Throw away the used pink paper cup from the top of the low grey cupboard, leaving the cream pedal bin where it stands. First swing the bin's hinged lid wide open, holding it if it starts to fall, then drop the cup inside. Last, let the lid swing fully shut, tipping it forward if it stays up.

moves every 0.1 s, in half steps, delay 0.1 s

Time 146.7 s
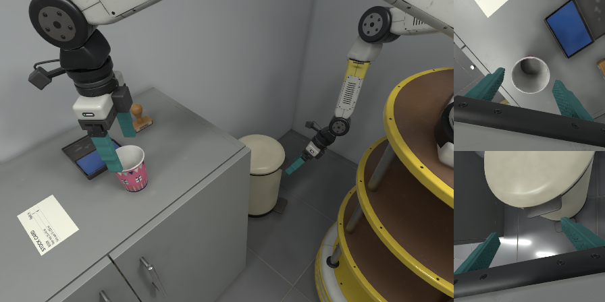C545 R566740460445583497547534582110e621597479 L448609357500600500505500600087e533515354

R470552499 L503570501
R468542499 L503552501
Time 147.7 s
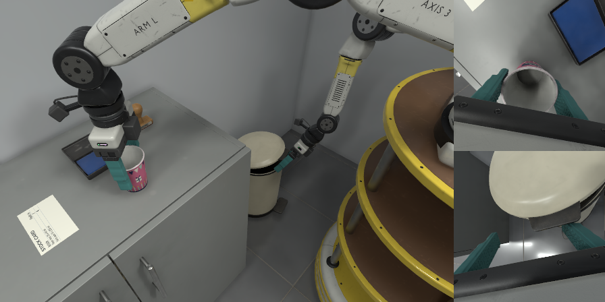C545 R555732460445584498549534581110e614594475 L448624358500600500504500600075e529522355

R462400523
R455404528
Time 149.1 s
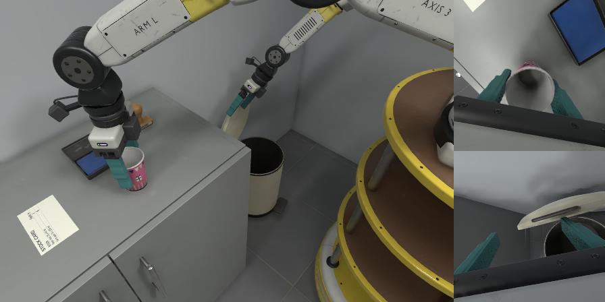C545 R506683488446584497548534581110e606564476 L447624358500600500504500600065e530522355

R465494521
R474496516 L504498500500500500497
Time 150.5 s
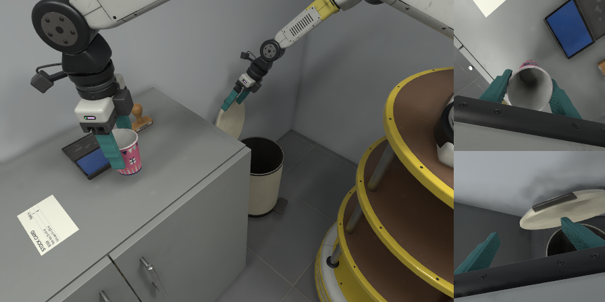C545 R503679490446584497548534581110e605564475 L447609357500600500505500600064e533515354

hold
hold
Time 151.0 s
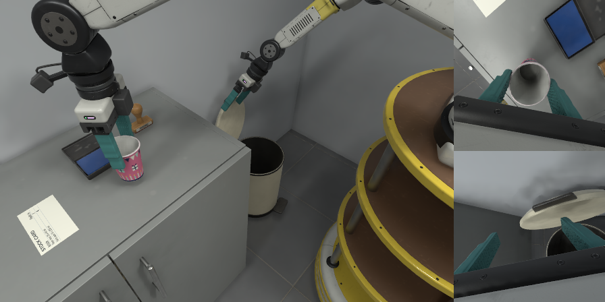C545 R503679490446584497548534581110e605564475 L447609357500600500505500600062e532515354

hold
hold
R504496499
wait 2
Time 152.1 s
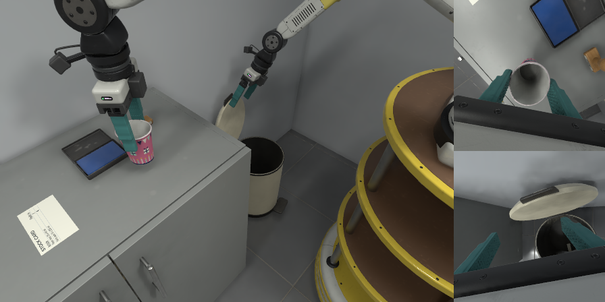C545 R514675493458591497551526582110e606556476 L454604369499600502504498600062e537508358

R592456530503496467500 L551474592505498502500
R595458531501496468500 L548480595505498502500
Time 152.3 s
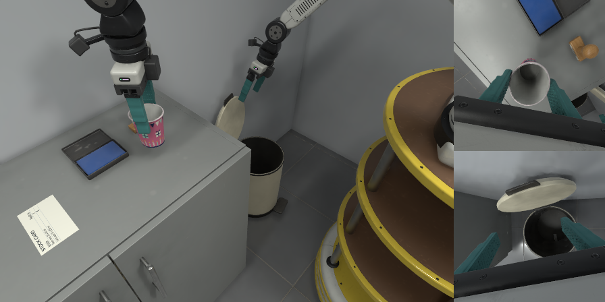C545 R523670497469595498552519583110e607548476 L459602379498600504503496600062e541502361

R595456531501496470500 L546486596505498502500
R593458532502496471500 L546494596505498502500
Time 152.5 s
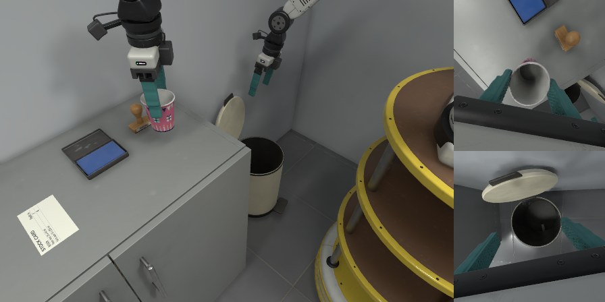C545 R533666500480598498553512584110e608541476 L464600389497600505502495600062e545498365

R585458528503496473500e514470503 L545500597505498502500
R570466523502496476500 L543510597505498502500
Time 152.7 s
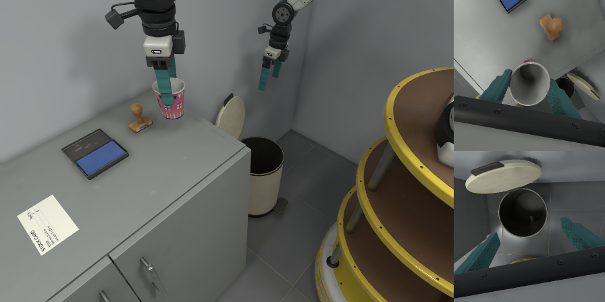C545 R543661504490599499553506585110e610536476 L468600400496600507501493600062e548496369

R551476517500498483500 L542518595507498502500
R529488508 L543528593507498502500
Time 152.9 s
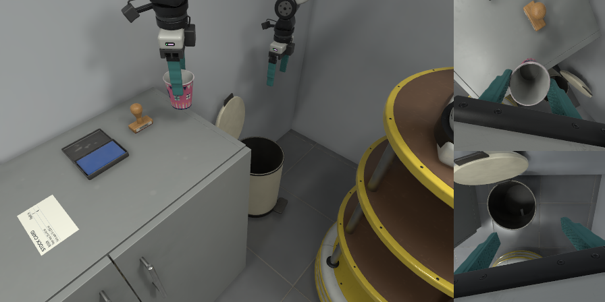C545 R550658506497600500552501586110e612532476 L473601411495599509500491600062e550495373

L542534589505498502500
L540544585505498502500
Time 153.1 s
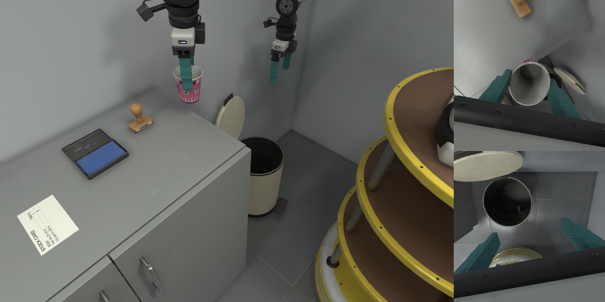C545 R552657507499600500552501585110e613531477 L477605421494599511500489599062e551495378

L537550582506498504500
L539558577506498504500
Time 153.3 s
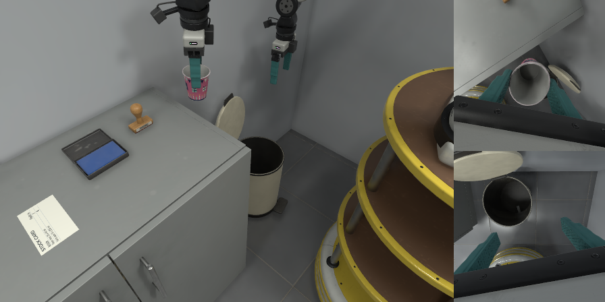C545 R552657507499600500552501585110e613531477 L481610430493599513499487599062e552497383

L541562575506498504500
L538568569505496502500
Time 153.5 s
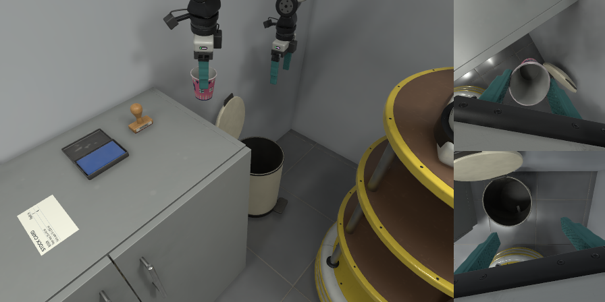C545 R552657507499600500552501585110e613531477 L485617439491599515498485599062e552499388

L536572563505496502500
L536576557508498504500
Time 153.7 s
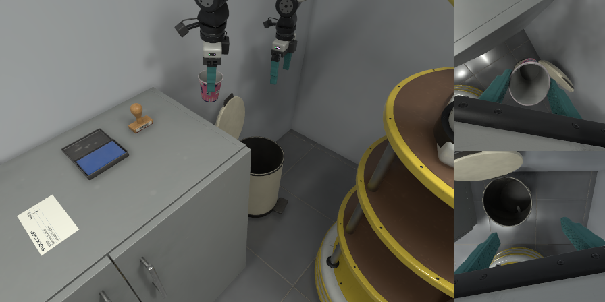C545 R552657507499600500552501585110e613531476 L489625447491598516496484599062e553503393

L537580554508498504500
L538582550506498504500
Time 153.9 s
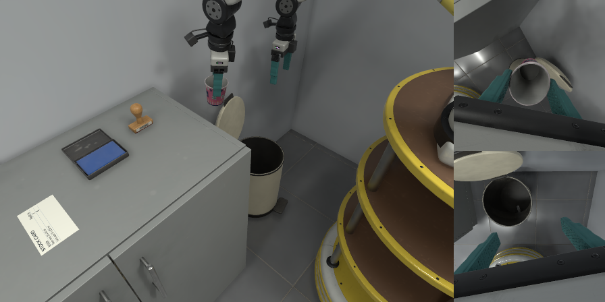C545 R552657507499600500552501585110e612531476 L493634453489598519496481598062e552507398

R502498499 L536584546506498504500
L537586542506498504500
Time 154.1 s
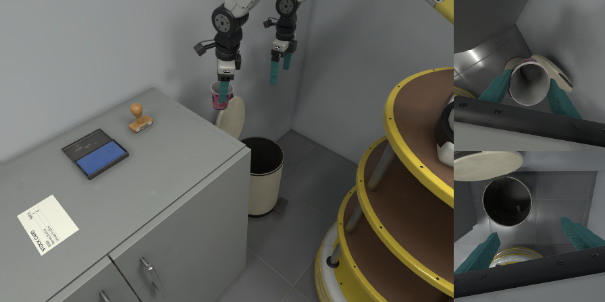C545 R552657507499600500552501585110e613531476 L497644459488597520496479598062e552513403

L537588537506498504500
L539588535508498504500
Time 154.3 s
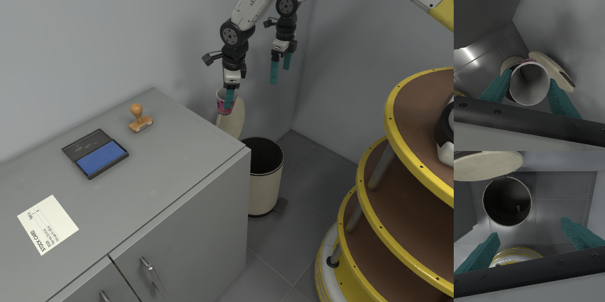C545 R552657507499600500552501585110e613531476 L501653464487597522495477597062e552519408

L538590533508498504500
L537590531506496504500
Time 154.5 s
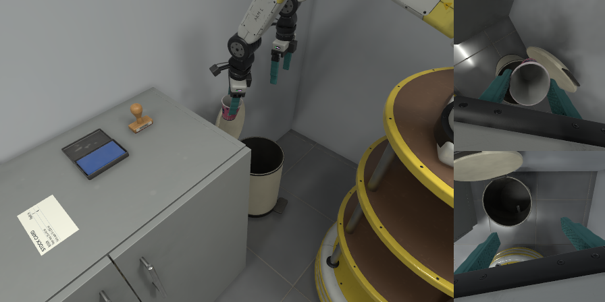C545 R552657507499600500552501585110e613531476 L505664467485596524494475597062e552526412

L536590529506496504500
L537592525508498504500
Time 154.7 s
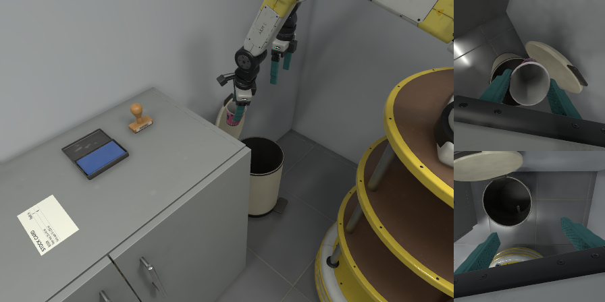C545 R552657507499600500552501585110e613531476 L508674471484595526493473596062e552533416

L538592522508498504500
L539592520506498504500
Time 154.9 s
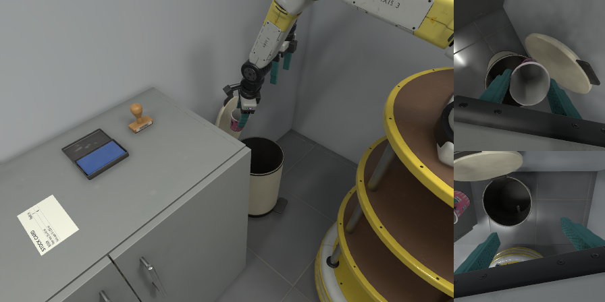C545 R552657507499600500552501585110e613531476 L512684474482594528493471595062e553542419

L540592521506498504500
L539594518508496504500
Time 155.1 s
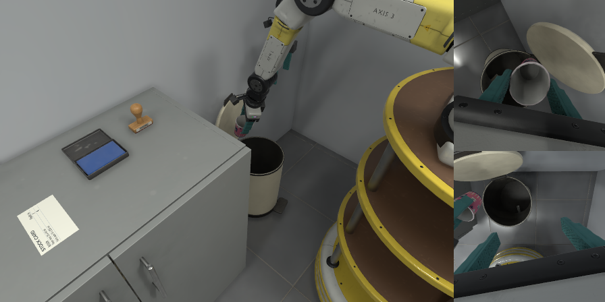C545 R552657507499600500552501585110e613531476 L517695476481594529493469595062e554551422

L538594516508496504500
L539594513508498504500
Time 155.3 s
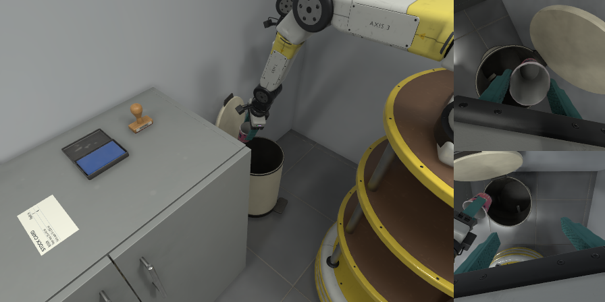C545 R552657507499600500552501585110e613531476 L521706479479593531491466594062e556560424

L539592513508498504500
L538592511506498504500
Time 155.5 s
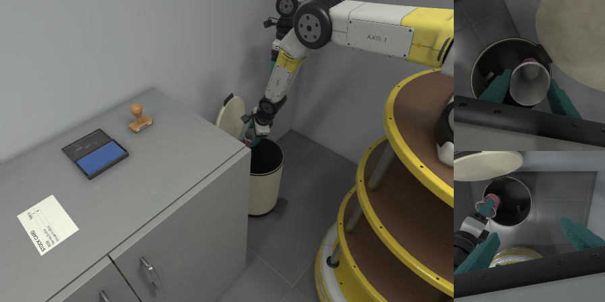C545 R552657507499600500552501585110e613531476 L525716480478592534491464593062e558571425

L540594511506498504500
L540592509508496504500
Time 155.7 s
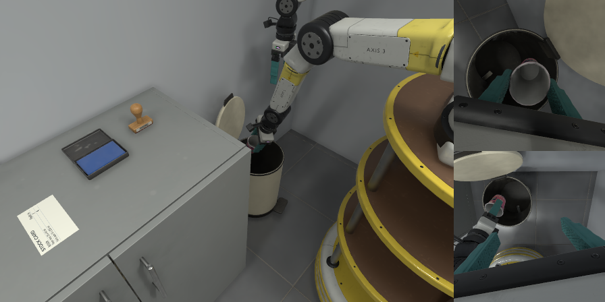C545 R552657507499600500552501585110e613531476 L529727482477591535491462592062e562582426

L537586508508496504500
L530570506505498502500
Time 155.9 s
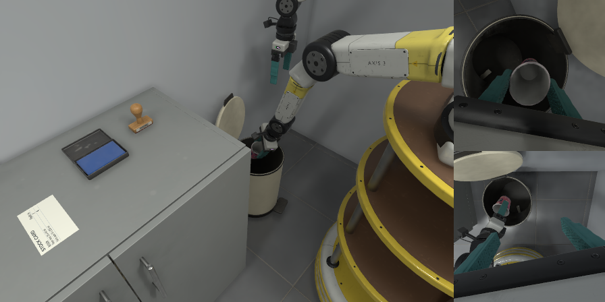C545 R552657507499600500552501585110e613531476 L533737483475590537489460591062e566593425

L523550504503500503540
L511524502503500503540
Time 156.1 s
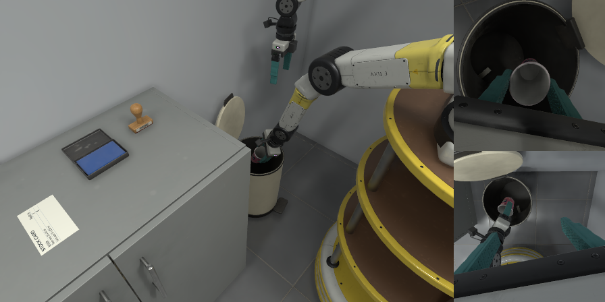C545 R552657507499600500552501585110e613531477 L536745483474589538489459590062e572603423

L504504500503500501540
L500496500502500499537
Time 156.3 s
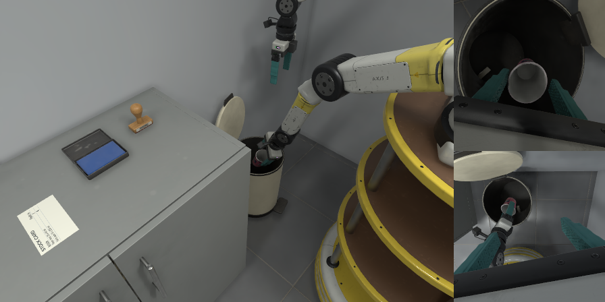C545 R552657507499600500552501585110e613531477 L537747484473588539490458590083e575608423

L502496499500500500500
L501498497
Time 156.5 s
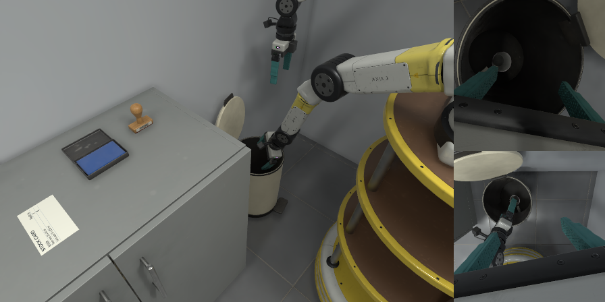C545 R552657507499600500552501585110e613531477 L537747484474588539490457590110e574607422

hold
L499498498
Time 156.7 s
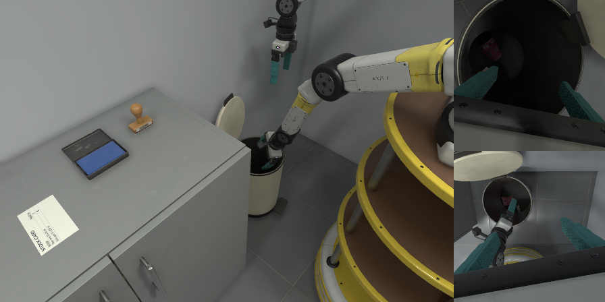C545 R552657507499600500552501585110e613531477 L538747484473588539490458590110e574607423

hold
hold
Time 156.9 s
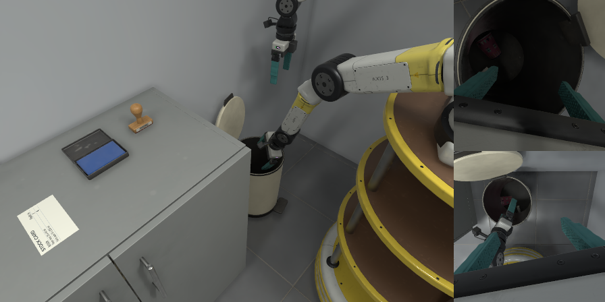C545 R552657507499600500552501585110e613531477 L537747484473588539490458590110e574607422

hold
hold
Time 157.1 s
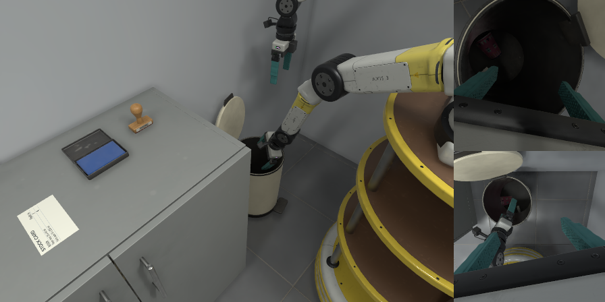C545 R552657507499600500552501585110e613531477 L537747484473588539490458590110e574607422

L499498498
R499498496 L497498497
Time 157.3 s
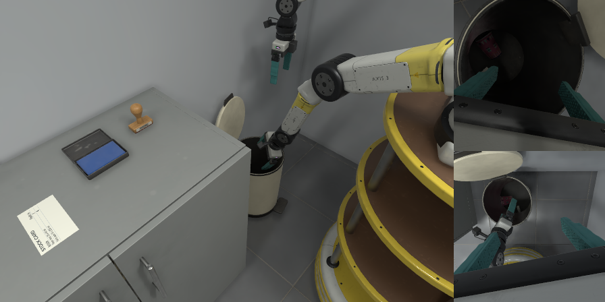C545 R552657507499600500552501585110e613531477 L537747484473588539490458590110e574607422

hold
hold
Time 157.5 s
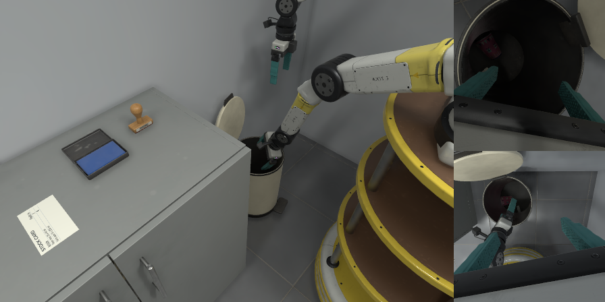C545 R552657507499600500552501585110e612531476 L537747484473588539490458590110e574608422

hold
hold
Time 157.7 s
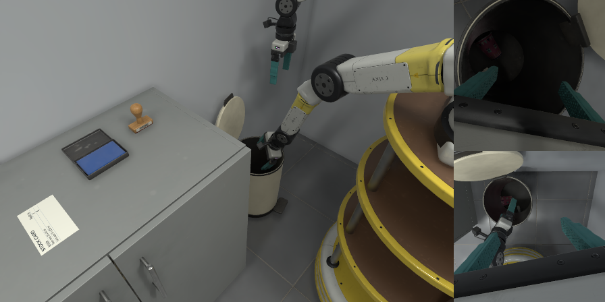C545 R552657507499600500552501585110e612531476 L537747484473588539490458590110e574608422

hold
hold
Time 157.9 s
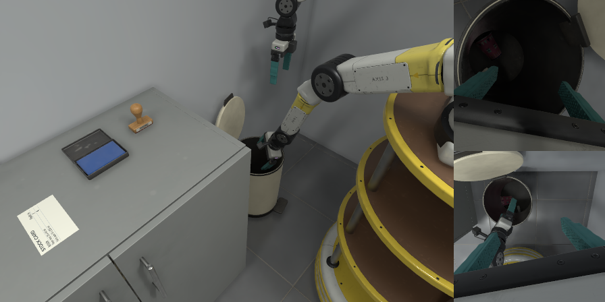C545 R552657507499600500552501585110e612531476 L537747484473588539490458590110e574608422

hold
L482482487
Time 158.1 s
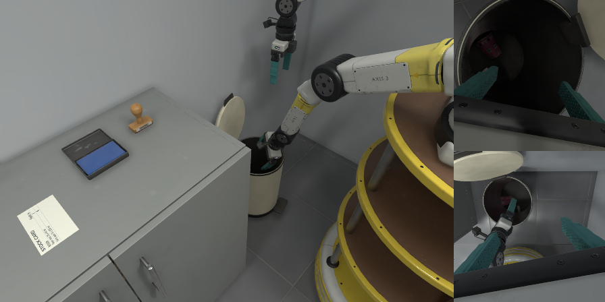C545 R552657507499600500552501585110e612531476 L537747484473588539490458590110e574608422

L464466473
L447452462
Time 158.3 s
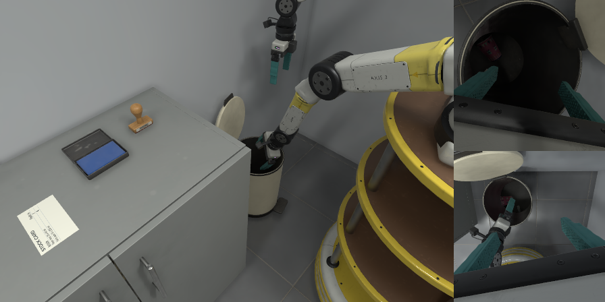C545 R552657507499600500552501585110e612531476 L534744482473588539490457590110e572606422

L436444454
L429438452
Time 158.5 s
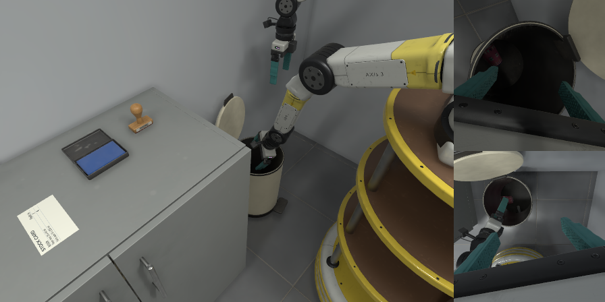C545 R551657507499600500552501585110e612531476 L528739478473588539490457590110e564600420

L430438449e433442463
L430438449
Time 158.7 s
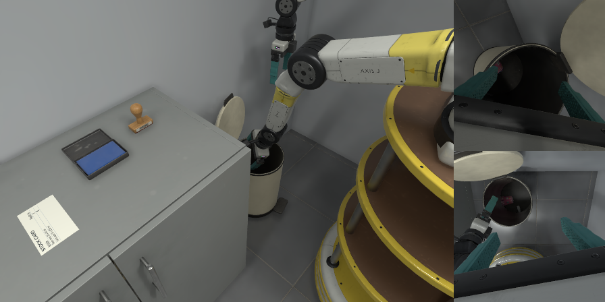C545 R552657507499600500552501585110e612531476 L520732472473588539490457590110e555592416

R502498499 L430438449
L429438452
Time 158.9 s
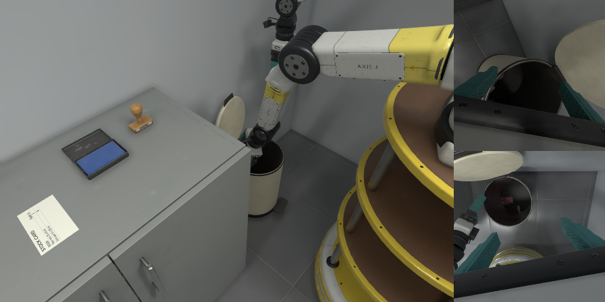C545 R552657507499600500552501585110e612531476 L513725466473588539490457590110e548585412

L428440454
L427446463
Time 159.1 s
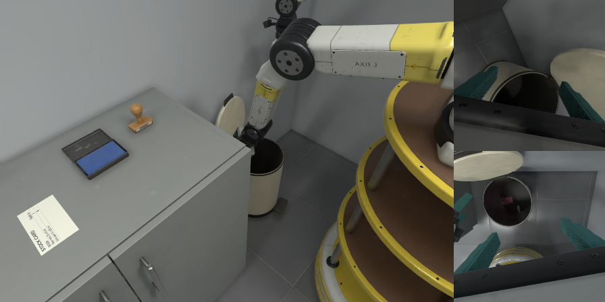C545 R552657507499600500552501585110e612531476 L505719461473588539490457590110e542579406

L423454477
L416466497
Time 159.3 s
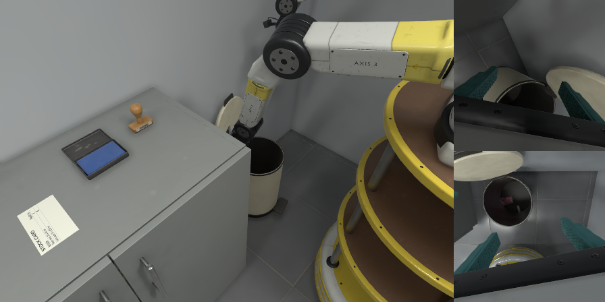C545 R552657507499600500552501585110e612531476 L496713458473588539490457590110e537574400

L415480517
L426492532
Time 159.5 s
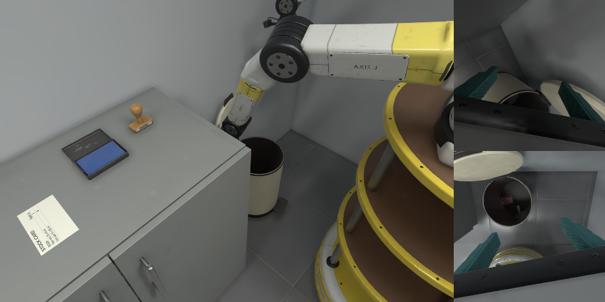C545 R552657507499600500552501585110e612531476 L487710458473588539490458590110e535574396

L442500539
L469506542
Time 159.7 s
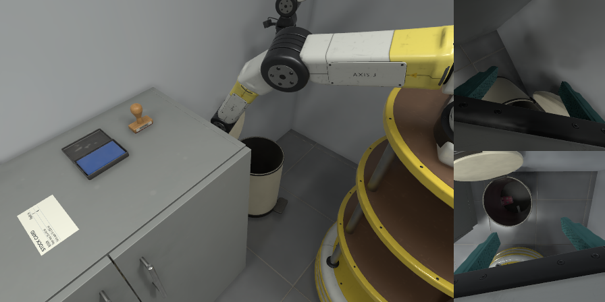C545 R551657507499600500552501585110e612531476 L479710462474588539490458590110e535579395

L496510540
L516510537
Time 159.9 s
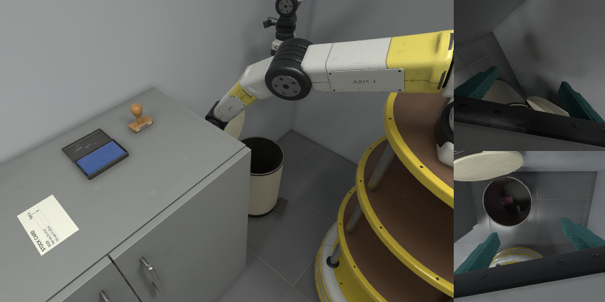C545 R551657507499600500552500585110e612531476 L476711466474589538490458590110e538586397

L528508528
L538502505
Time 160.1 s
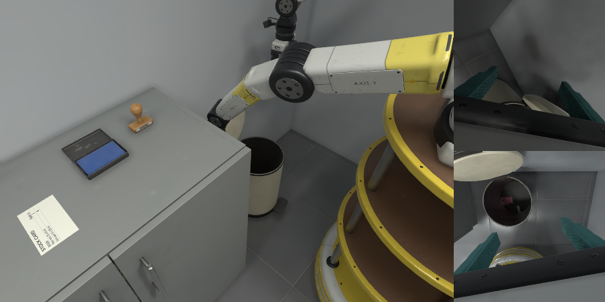C545 R551657507499600500552501585110e612531476 L478712470474588539490458590110e541590400

L548494484
L551488470
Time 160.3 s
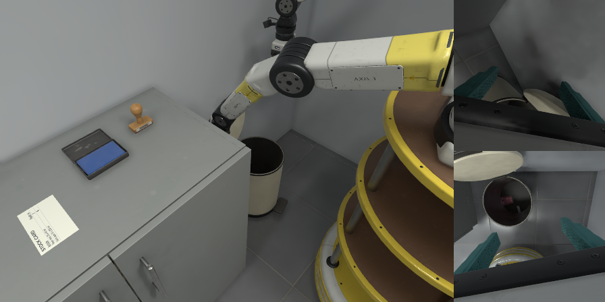C545 R552657507499600500552501585110e612531476 L482713470473588539490458590110e542588402

L555490465
L561494462
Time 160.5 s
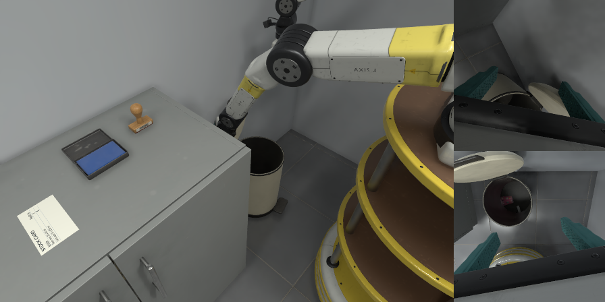C545 R552657507499600500552501585110e612531476 L488712467473588539490457590110e540580402

L564498461
L558492466
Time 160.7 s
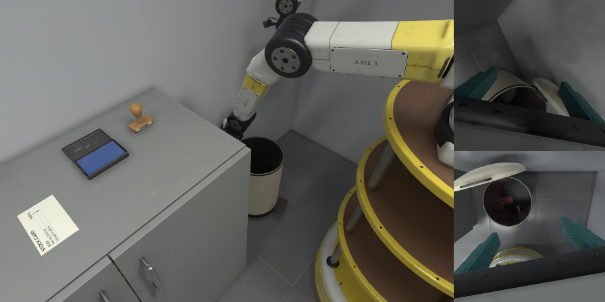C545 R552657507499600500552501585110e612531476 L495711463473588539490457590110e538575402

L549482471
L537458473
